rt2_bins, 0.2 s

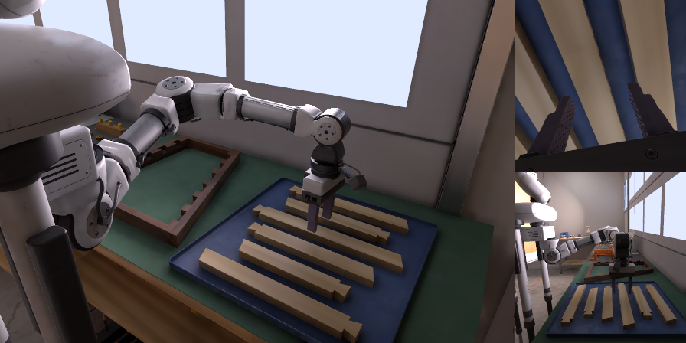R 637 -293 59, -1 1 -100, -99 11 1, 58. Base. Camera -41 -530 525, 77 46 -44, 52 -85 2

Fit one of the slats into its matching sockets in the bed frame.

0 130 124 121 129 127 137 120 128 128 128
